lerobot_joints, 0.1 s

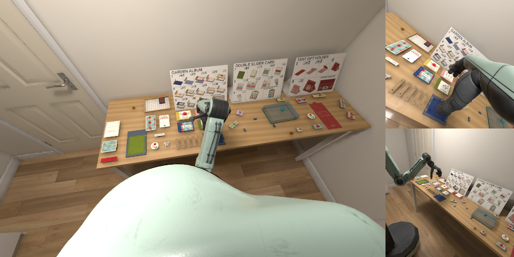R joints 36 13 124 16 -102 -18, 523 -228 262, 1 0 -100, 99 -17 1, 98, tips 20 -2 149, 31 115 150, 8 115 150, -14 48 80. Torso joints 739. Base. Head -19 58. Camera 95 -23 906, 51 -18 -84, -33 -94 0
{"j1.pos": 35.7, "j2.pos": 12.8, "j3.pos": 124.3, "j4.pos": 16.0, "j5.pos": -101.7, "j6.pos": -17.6, "grip.pos": 85, "thumb_x.pos": 19.6, "thumb_y.pos": -2.2, "thumb_z.pos": 148.7, "index_x.pos": 31.1, "index_y.pos": 114.8, "index_z.pos": 150.3, "middle_x.pos": 8.3, "middle_y.pos": 115.0, "middle_z.pos": 149.9, "ring_x.pos": -13.5, "ring_y.pos": 48.5, "ring_z.pos": 79.7, "t1.pos": 739.4, "forward.pos": 0.0, "left.pos": 0.0, "turn_left.pos": 0.0, "pan.pos": -19.2, "tilt.pos": 57.6}

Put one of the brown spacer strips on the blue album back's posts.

{"j1.pos": 35.7, "j2.pos": 12.6, "j3.pos": 124.2, "j4.pos": 16.0, "j5.pos": -101.4, "j6.pos": -17.7, "grip.pos": 85, "thumb_x.pos": 19.7, "thumb_y.pos": -2.5, "thumb_z.pos": 149.2, "index_x.pos": 31.2, "index_y.pos": 115.0, "index_z.pos": 150.3, "middle_x.pos": 8.2, "middle_y.pos": 114.6, "middle_z.pos": 149.9, "ring_x.pos": -13.6, "ring_y.pos": 48.5, "ring_z.pos": 79.9, "t1.pos": 738.9, "forward.pos": 0.0, "left.pos": 0.0, "turn_left.pos": 0.0, "pan.pos": -19.2, "tilt.pos": 57.6}
